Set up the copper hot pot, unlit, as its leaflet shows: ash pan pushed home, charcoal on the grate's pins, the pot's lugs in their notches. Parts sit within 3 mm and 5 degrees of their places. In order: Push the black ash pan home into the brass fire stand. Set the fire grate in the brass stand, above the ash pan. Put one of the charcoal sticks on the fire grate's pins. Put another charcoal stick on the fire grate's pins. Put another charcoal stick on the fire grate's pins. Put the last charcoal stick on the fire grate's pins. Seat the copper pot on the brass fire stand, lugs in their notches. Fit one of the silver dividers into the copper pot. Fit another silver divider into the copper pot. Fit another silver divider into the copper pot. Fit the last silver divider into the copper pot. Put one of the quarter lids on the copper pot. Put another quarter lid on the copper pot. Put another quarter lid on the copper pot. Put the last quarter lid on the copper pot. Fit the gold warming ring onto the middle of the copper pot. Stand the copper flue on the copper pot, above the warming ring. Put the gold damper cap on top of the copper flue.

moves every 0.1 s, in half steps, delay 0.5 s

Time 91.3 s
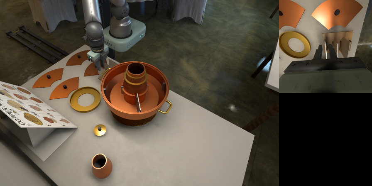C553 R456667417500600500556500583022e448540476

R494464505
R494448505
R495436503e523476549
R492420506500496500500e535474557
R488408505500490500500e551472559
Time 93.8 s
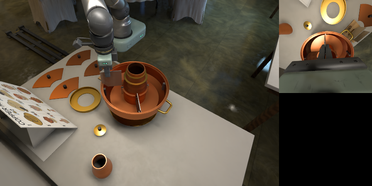C553 R475627367500600500485500599002e447555452

R504520501
R502524501
R500534500
R500542500
R500548500
R500552500
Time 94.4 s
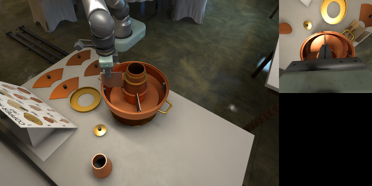C553 R475629367499600500484500599002e447555451

R500546500
R500538500
R498528499
R498520499e492510493
R500510500
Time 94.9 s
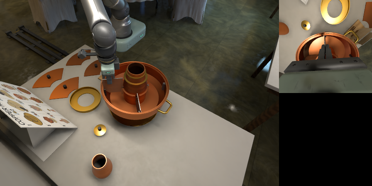C553 R476639367499600500484500599002e446557449

hold
hold
R500502500500500500516
hold
R500502500
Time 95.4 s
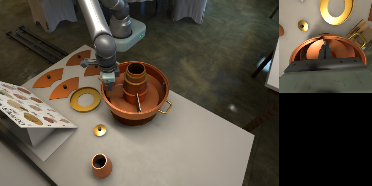C553 R476649367499600500484500599002e445560446

hold
R500488500
R500466500
R498452508500504500500
R496456520500510500500
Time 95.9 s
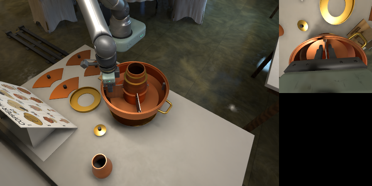C553 R476650367499600500484500599018e444561446

R493466546500518500500
R487478580500528500500
R479490604500536500500e506438592
R476502614500538500500
R478514615501540498504
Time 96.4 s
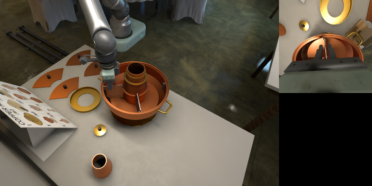C553 R475643368499600500485500599018e445558449

R481526613501542498500
R480540609502540499500
R480552602502540501500
R483562585500534500500
R489568557500526500500
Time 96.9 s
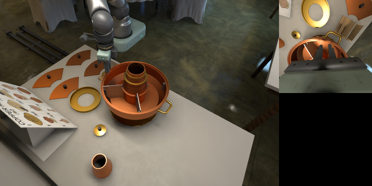C553 R471639390499600499512501599018e448543470

R493560531502518499500
R498540514502508499500e475510478
R499520504500504500500e483506487
Re495502496
hold
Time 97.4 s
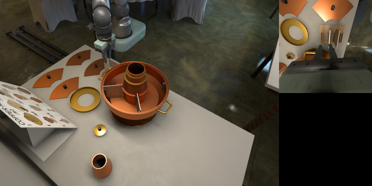C553 R466651419500600499548501588022e459534488

hold
hold
R500518500
R500536500500502500500
R501540498
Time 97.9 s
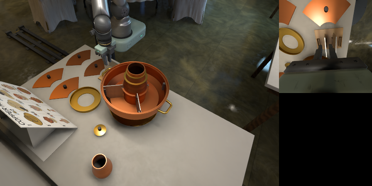C553 R465661423500600500556500583022e455536484

R500534500499502502492
R500522500
R500508500500500500486
hold
R500496500
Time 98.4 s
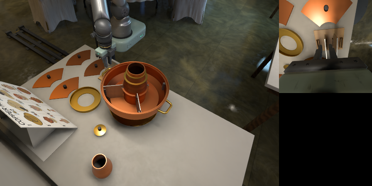C553 R465666423500600500557500582022e453537481

R500482500
R500462500
R500444500
R500430500500502500500
R502412499500508500500
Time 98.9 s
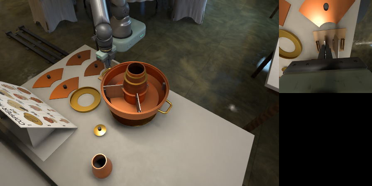C553 R465670423500600500557500582002e451539476

R509396498500516500500
R518390495500524500500
R528392492501530498500
R543402488502536499500
R560414482502540501500e548500521
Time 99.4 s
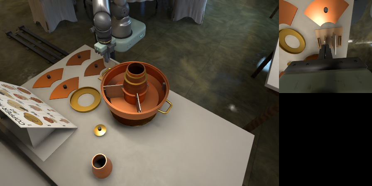C553 R465655423500600500559501581002e458534486

R576442470500544500500
R584470463500546500500
R583498452501544498500
R579518444499542498500
R561530443498534499500
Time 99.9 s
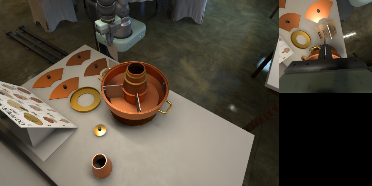C553 R473626421499600500579500562002e481530502

R543532448500524500500
R522524463500514500500
R507516477498506499500
R503506490498502499500
hold
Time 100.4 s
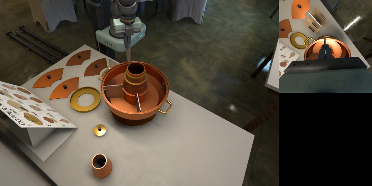C553 R495623408500600500597500525002e468532491

hold
hold
hold
R499504496
R498510493501500498500
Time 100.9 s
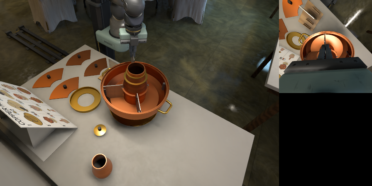C553 R500628401500600500599500516002e461537476

R498518493
R501526498
R502536501e490510484
R500542500e487512480
R500548500e490512476
R500552500e493512475
R500546500e494512477
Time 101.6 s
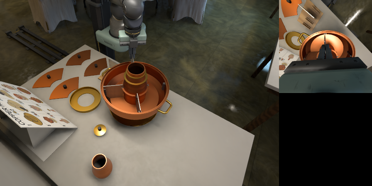C553 R499630400501600500599499516002e460538474

R500538500e495510482
R498530499e496508486
R498522499e497506491
Re499502496
R498502499
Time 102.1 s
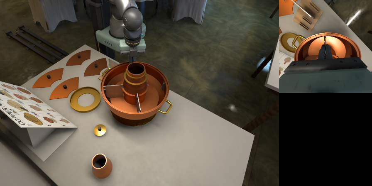C553 R500642400501600500599499516002e458541468

hold
hold
R498502499499500502516
hold
hold
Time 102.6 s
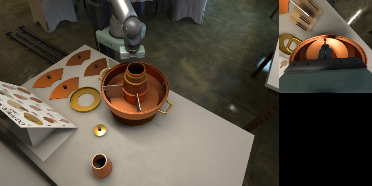C553 R500649400501600500599499516002e457543464

hold
R500488500
R500470500
R497456503500496500500
R493450508501492498500
R484458520500484500500e494482542
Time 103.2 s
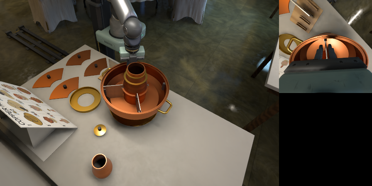C553 R499650400500600500599500516018e457543464

R466478536500474500500
R453504551500464500500
R444522561500458500500
R441536564502454501504
R441544564502454501500e485492543
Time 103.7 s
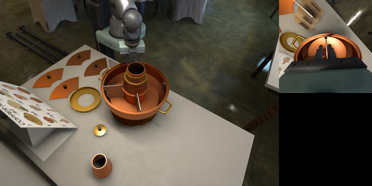C553 R499641401501600500598499519018e458540470

R444550562500454500500e477498535
R447554559500456500500
R456554549500462500500
R466548538500470500500
R478536525500480500500
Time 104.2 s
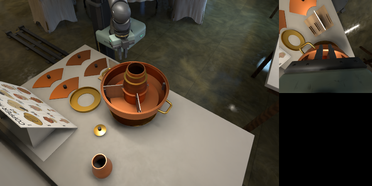C553 R486643415500600500585500552019e457535485

R488524511502488501500
R496514505
R499504502499498502500
hold
hold
